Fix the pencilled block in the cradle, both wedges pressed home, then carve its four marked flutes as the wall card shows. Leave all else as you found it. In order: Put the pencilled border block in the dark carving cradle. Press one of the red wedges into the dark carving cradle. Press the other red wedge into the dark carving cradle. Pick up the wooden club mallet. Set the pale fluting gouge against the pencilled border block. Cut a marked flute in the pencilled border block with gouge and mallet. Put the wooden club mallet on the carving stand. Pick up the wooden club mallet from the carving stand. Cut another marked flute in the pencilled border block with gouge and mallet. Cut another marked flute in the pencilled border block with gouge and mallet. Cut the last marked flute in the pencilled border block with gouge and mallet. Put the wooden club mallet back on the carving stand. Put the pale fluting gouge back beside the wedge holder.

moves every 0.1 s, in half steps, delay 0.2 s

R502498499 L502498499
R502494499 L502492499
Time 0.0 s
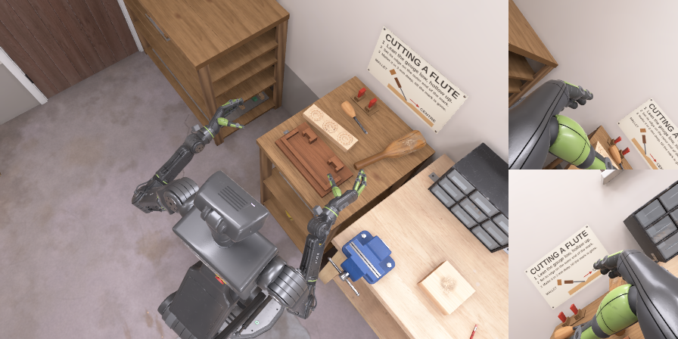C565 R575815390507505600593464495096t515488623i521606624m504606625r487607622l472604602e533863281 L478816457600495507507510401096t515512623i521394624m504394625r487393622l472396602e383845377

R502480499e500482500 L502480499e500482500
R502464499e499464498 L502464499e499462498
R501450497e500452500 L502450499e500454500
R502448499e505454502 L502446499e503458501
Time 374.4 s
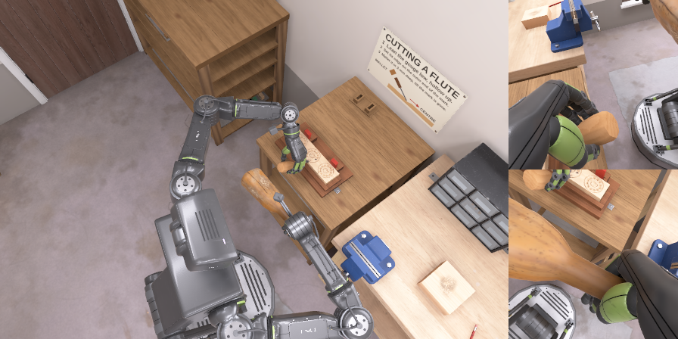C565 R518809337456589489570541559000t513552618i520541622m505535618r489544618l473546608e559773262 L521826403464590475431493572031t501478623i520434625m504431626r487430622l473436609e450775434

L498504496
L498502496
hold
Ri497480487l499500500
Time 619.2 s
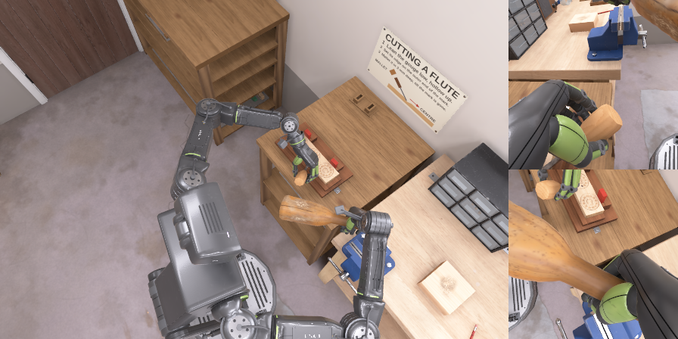C565 R566806336472591470524537590000t513547620i521544623m504544622r488546618l473548609e562771255 L536828393481589458412504546032t515477624i521430625m504431625r487435622l473434609e450783436

hold
R499498503502502504500
R511522537503520496500
R524552578504542486500 L498498496
R535568604503550480500
R537558598504542482500 L499500498
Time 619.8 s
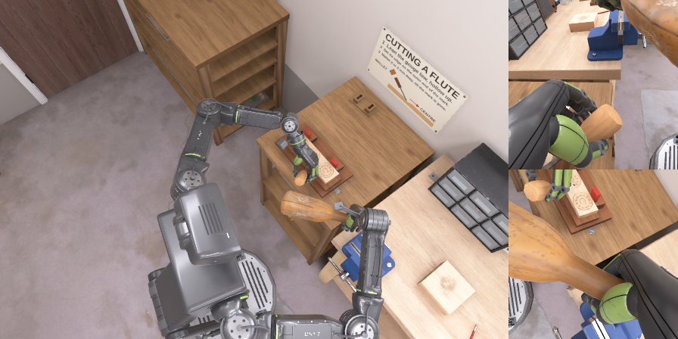C565 R568809341473592473534536587000t513547620i521544623m504544622r488546618l473548609e562771257 L536828393481589458412504547032t515477624i521430625m504431625r487435622l473434609e450783436

R493486490505498504500
R444410371504456528500t512535478i497471479l501498499 Lt509462486i499520494r501507498
R446408358503456526500t512534479
R470450428503476514500
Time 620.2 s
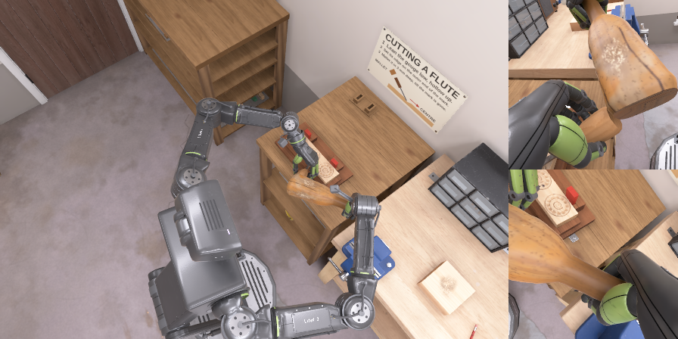C565 R569814349475593475544534583000t514547620i521544623m504544622r488546618l473548609e561774268 L537829394481589457412504546032t512478624i521431625m504431625r487434622l473434609e450783436

R492486486i496470478 Li500521493r500502499
R499494507501500506500i496469477
hold
R497494499 Lr500504499
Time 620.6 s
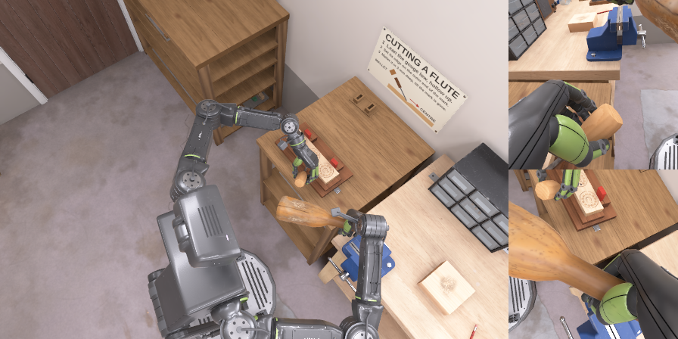C565 R564806334473592471527537589000t513547620i521544623m504544622r488546618l473547608e561772254 L536828392481589458412503547032t516477624i522429626m504431625r487436622l473434609e450783435

hold
hold
L496496493
L497496495t503463486i498522493r500502499
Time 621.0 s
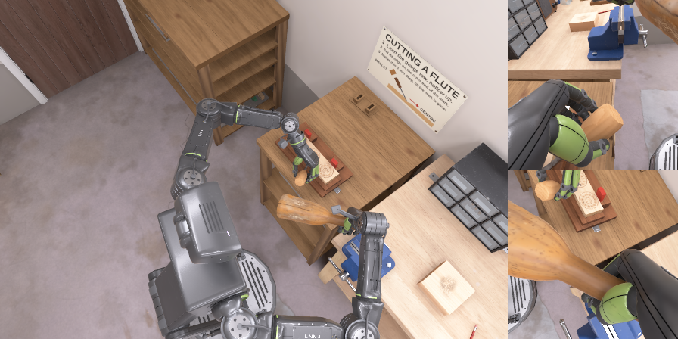C565 R564806335472591470527537589000t513547620i521544623m504544622r488546618l473547608e561772254 L536828393481589458412504546032t516477624i522429626m504431625r487436622l473434609e450783436

hold
hold
L498496496r501504499
hold
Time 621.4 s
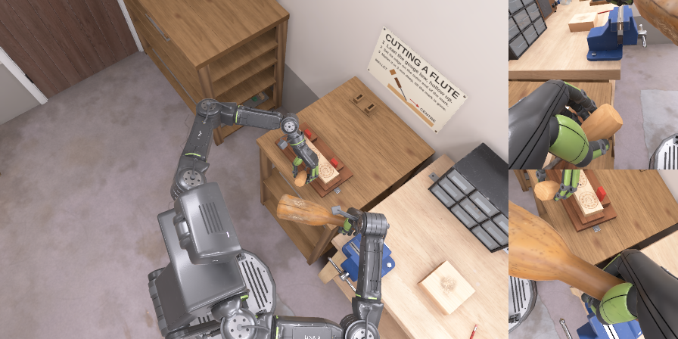C565 R564806335472591470527537589000t513547620i521544623m504544622r488546618l473547608e561772254 L536828392481589458412504546032t516477624i521429626m504431625r487436621l473434609e450783436

hold
L501496497
L503498496
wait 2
Lt502463486r500502499
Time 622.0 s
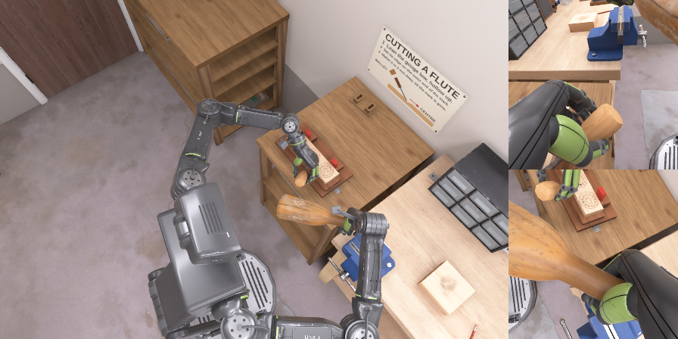C565 R564806335472591470527537589000t513547620i521544623m504544622r488546618l473547608e561772254 L537828392481589458412504546032t516477624i521429626m504431625r487436622l473434609e451783436

hold
hold
Lr501504499
L500498500
hold
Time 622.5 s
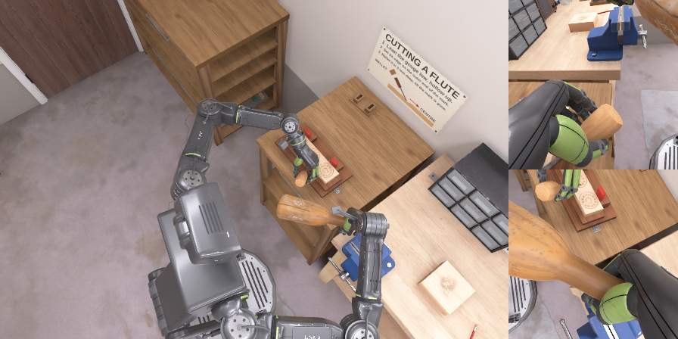C565 R564806335472591470527537589000t513547620i521544623m504544622r488546618l473547608e561772254 L537828392481589458412504546032t515477624i521429626m504431625r487436621l473434609e451783436

hold
L498490501498500501500
L498484501496500502500
L501484502495500503500
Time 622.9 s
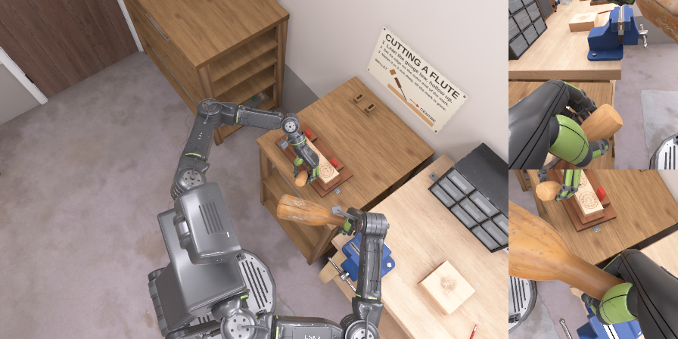C565 R564806335472591470527537589000t513547620i521544623m504544622r488546618l473547608e561772254 L537828392481589458412504546032t515477624i521429626m504431625r487436622l473434609e451783435

L500490500495500503500
L499498498
L499504498
hold
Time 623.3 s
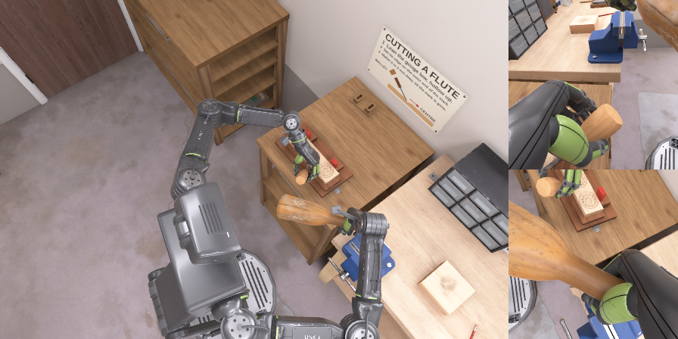C565 R564806335472591470527537589000t513547620i521544623m504544622r488546618l473547608e561772254 L537826393480587455411503546032t515477624i521430626m504431625r487436622l473434609e452783435

hold
L496498497
hold
R503498505502502504500
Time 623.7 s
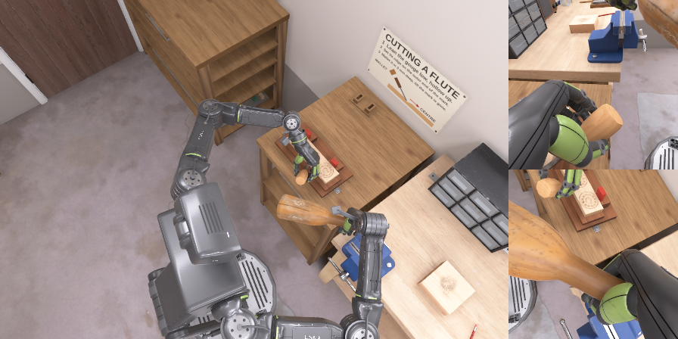C565 R564806335472591470527537589000t513547620i521544623m504544622r488546618l473547608e561772254 L537827393480587455411503546032t515477624i521429626m504431625r487436622l473434609e452783435

R527516547500518496500e501494547 L498498496
R552538592498534488500e497496590
R557556615500542484500e489504606 L499500498e507494501
R541552594503536485500
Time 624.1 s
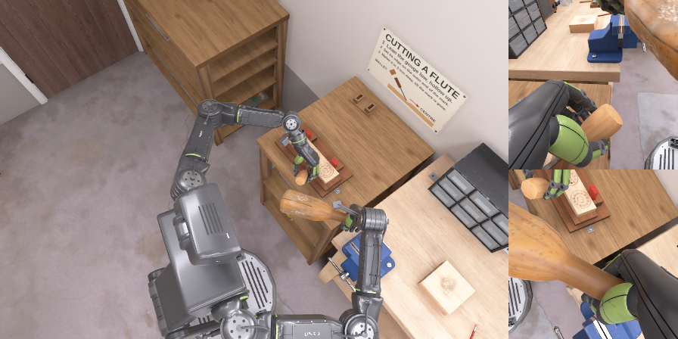C565 R568809342474592471536537586000t513547620i521544623m504544622r488546618l473547608e562771258 L537827393480587455411503546032t515477624i521430626m504431625r487436622l473434609e452783435

R489478476504492507500 L498496496498500501500
R444404367504454529500i497472479
R451408367503458526500i496470478
R475452436503480514500
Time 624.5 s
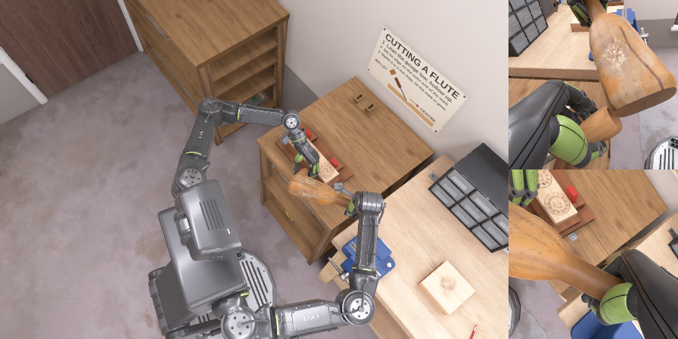C565 R571812349474592471541538583000t514547620i521544623m504544622r488546618l473547608e561772270 L537828395479586454411503546032t512478624i521431625m504431625r487434622l473434609e452782435

hold
hold
hold
R496494497503500505500 Lt507462486
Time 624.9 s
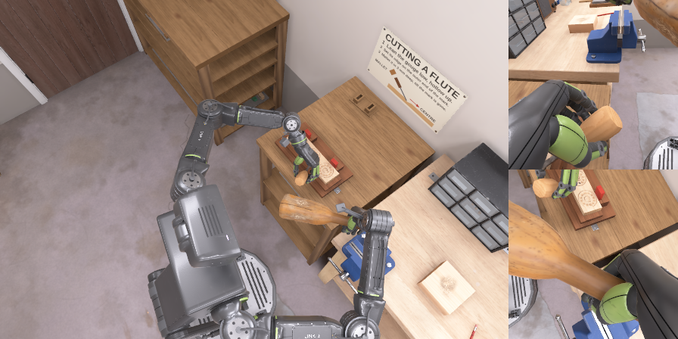C565 R567804336472590467526540588000t513547620i521544623m504544622r488546618l473547608e562770257 L537827393479587454411503546032t512478624i521431625m504431625r487435622l473434609e452782435

hold
hold
L497496495
L497496495
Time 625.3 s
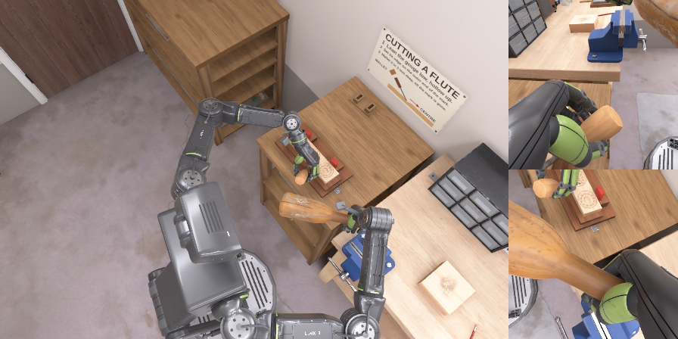C565 R567804336472590467526540588000t513547620i521544623m504544622r488546618l473547608e562770257 L537828393479586454411503546032t514478624i521430625m504431625r487435622l473434609e452782436

hold
hold
hold
L496496497
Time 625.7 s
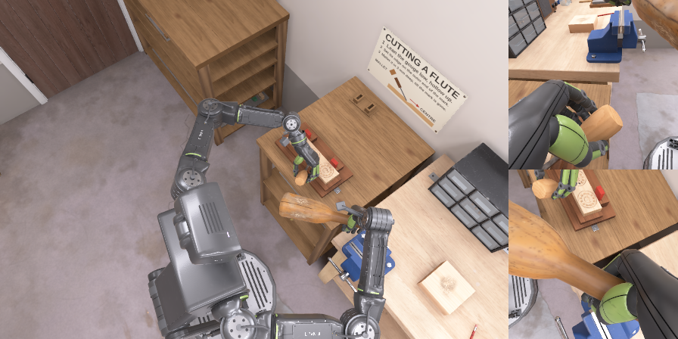C565 R567804336472590467526540588000t513547620i521544623m504544622r488546618l473547608e562770257 L537827393479586454411503546032t514478624i521430625m504431625r487436622l473434609e452782435

L495496498
L496496500
hold
hold
L498498496
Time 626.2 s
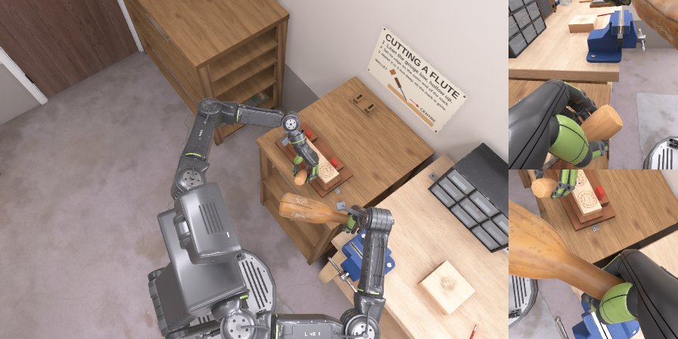C565 R567804336472590467526540588000t513547620i521544623m504544622r488546618l473547608e562770257 L536827393479586454411503546032t514478624i521430625m504431625r487436622l473434609e451782436

hold
hold
L497498499
L498498501
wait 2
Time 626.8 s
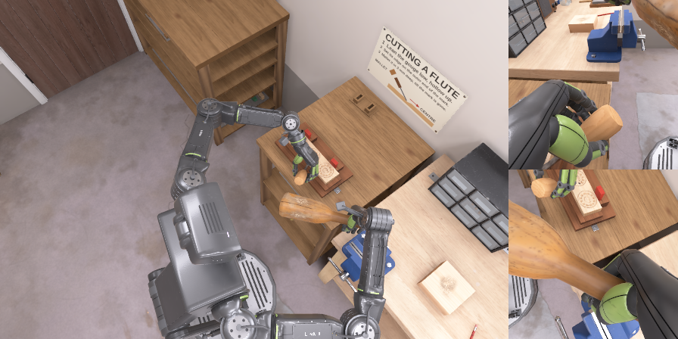C565 R567804336472590467526540588000t513547620i521544623m504544622r488546618l473547608e562770257 L536828393479586454411503546032t514478624i521430625m504431625r487436622l473434609e451782436

hold
L499498494
hold
L499498494
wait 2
